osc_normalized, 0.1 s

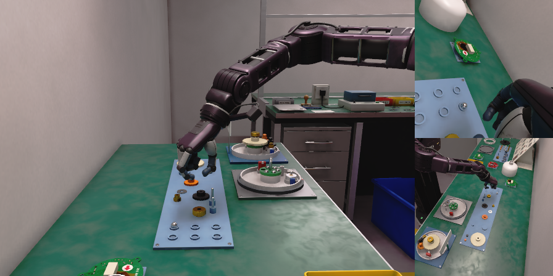R 571 -41 87, -1 -1 -100, 70 71 -1, 10, tips 14 24 91, 15 56 92, 5 37 62, -8 34 56, -18 33 50. Base. Camera 445 591 332, 16 -96 -24, -99 -16 -1

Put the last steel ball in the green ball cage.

[0.053, 0.092, -0.063, 0.000, 0.000, 0.000, 0.75, 0.000, 0.000, 0.000, 0.000, 0.000, 0.000, 0.000, 0.000, 0.000, 0.000, 0.000, 0.000, 0.000, 0.000, 0.000, 0.000, 0.000, 0.000]
